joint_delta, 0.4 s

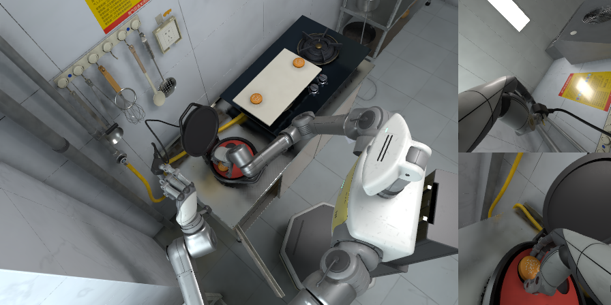R joints 34 23 -52 102 5 -92 73, 633 -94 627, 0 0 -100, 97 -24 0, 49, tips 13 17 134, 26 81 136, 7 82 135, -11 44 69. L joints 56 75 -47 113 -85 -45 131, 617 189 1225, 90 -29 33, 42 32 -85, 3, tips 18 -43 131, 17 -76 134, 7 -49 68, -11 -46 60. Torso joints 743. Base. Camera 268 370 1953, 24 -36 -90, -93 -36 -11

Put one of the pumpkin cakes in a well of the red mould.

R500500500500501500500485t500504500i500498500m500499500r500500499 L500499500499499499500497t499465480i511560461m500501500r500500500 B500500500
